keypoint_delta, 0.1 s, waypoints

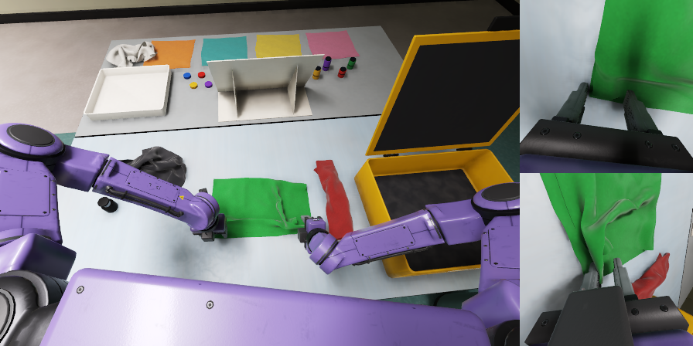R 151 742 234, -7 79 61, -2 -61 79, 24. L -149 756 204, 0 100 0, 100 0 4, 58. Base. Head 6 60. Camera 771, 0 87 50, 100 0 0

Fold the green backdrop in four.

R517498503500500498500501499 L497498499500500500500500500 B500500500 E500499
